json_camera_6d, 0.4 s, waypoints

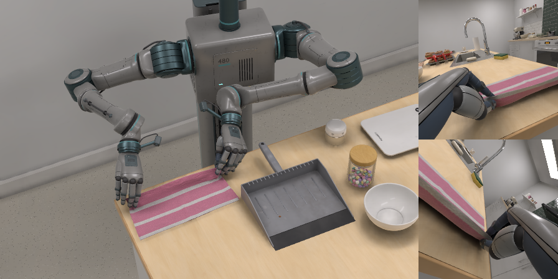R -214 173 1954, -12 94 33, 21 35 -91, 0, tips 19 46 122, 20 59 122, 7 52 125, -12 48 120, -28 51 106. L 27 87 2022, -35 91 22, -37 -35 86, 0, tips 17 -46 121, 22 -59 122, 3 -47 123, -12 -48 120, -28 -50 106. Camera 1466, -5 -73 -68
{"right": {"position": [-0.214, 0.173, 1.954], "rotation": [0.970, 0.038, 0.240, 0.212, 0.347, -0.914], "gripper": 0.000, "thumb": [0.019, 0.046, 0.122], "index": [0.020, 0.059, 0.122], "middle": [0.007, 0.052, 0.125], "ring": [-0.012, 0.048, 0.120], "little": [-0.028, 0.051, 0.106]}, "left": {"position": [0.027, 0.087, 2.022], "rotation": [-0.861, -0.218, -0.459, -0.369, -0.352, 0.860], "gripper": 0.000, "thumb": [0.017, -0.046, 0.121], "index": [0.022, -0.059, 0.122], "middle": [0.003, -0.047, 0.123], "ring": [-0.012, -0.048, 0.120], "little": [-0.028, -0.050, 0.106]}}

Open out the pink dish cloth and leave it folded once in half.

{"right": {"position": [-0.215, 0.174, 1.959], "rotation": [0.970, 0.039, 0.240, 0.212, 0.348, -0.913], "gripper": 0.000, "thumb": [0.018, 0.067, 0.110], "index": [0.020, 0.050, 0.119], "middle": [0.005, 0.040, 0.119], "ring": [-0.012, 0.048, 0.119], "little": [-0.028, 0.051, 0.107]}, "left": {"position": [0.026, 0.087, 2.027], "rotation": [-0.861, -0.218, -0.460, -0.369, -0.354, 0.859], "gripper": 0.000, "thumb": [0.019, -0.067, 0.110], "index": [0.021, -0.049, 0.120], "middle": [0.004, -0.040, 0.120], "ring": [-0.012, -0.048, 0.120], "little": [-0.028, -0.051, 0.106]}}
